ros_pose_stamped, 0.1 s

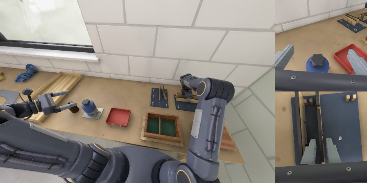R 596 -352 48, 0 -42 -91, -100 1 0, 20. L 325 448 252, 75 -55 -36, -60 -80 -3, 110. Base. Camera 51 12 671, 67 10 -74, 14 -99 0
right_pose: {position: {x: 0.5964, y: -0.3518, z: 0.0478}, orientation: {x: 0.686, y: -0.695, z: 0.154, w: 0.152}}
right_gripper: {position: 0.0199}
left_pose: {position: {x: 0.3248, y: 0.4478, z: 0.2523}, orientation: {x: 0.780, y: -0.272, z: 0.539, w: 0.166}}
left_gripper: {position: 0.1100}
base: {forward: 0.0000, left: 0.0000, turn_left: 0.000}

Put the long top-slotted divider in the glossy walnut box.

right_pose: {position: {x: 0.5963, y: -0.3515, z: 0.0476}, orientation: {x: 0.686, y: -0.695, z: 0.154, w: 0.152}}
right_gripper: {position: 0.0000}
left_pose: {position: {x: 0.3247, y: 0.4477, z: 0.2524}, orientation: {x: 0.779, y: -0.272, z: 0.540, w: 0.165}}
